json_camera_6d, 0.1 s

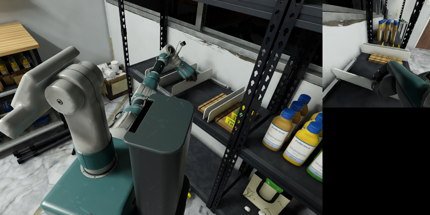R 192 -174 1188, 44 44 78, 61 49 -62, 0, tips 14 38 124, 24 52 125, 5 52 124, -10 43 56, -22 42 51. Base. Camera 1360, 1 -77 -64
{"arm": {"position": [0.192, -0.174, 1.188], "rotation": [0.660, -0.750, 0.046, 0.606, 0.495, -0.622], "gripper": 0.000, "thumb": [0.014, 0.038, 0.124], "index": [0.024, 0.052, 0.125], "middle": [0.005, 0.052, 0.124], "ring": [-0.010, 0.043, 0.056], "little": [-0.022, 0.042, 0.051]}, "base": [0.000, 0.000, 0.000]}

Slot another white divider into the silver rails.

{"arm": {"position": [0.190, -0.171, 1.189], "rotation": [0.659, -0.751, 0.045, 0.606, 0.495, -0.623], "gripper": 0.000, "thumb": [0.016, 0.054, 0.118], "index": [0.022, 0.045, 0.123], "middle": [0.005, 0.045, 0.120], "ring": [-0.010, 0.043, 0.056], "little": [-0.021, 0.041, 0.051]}, "base": [0.000, 0.000, 0.000]}
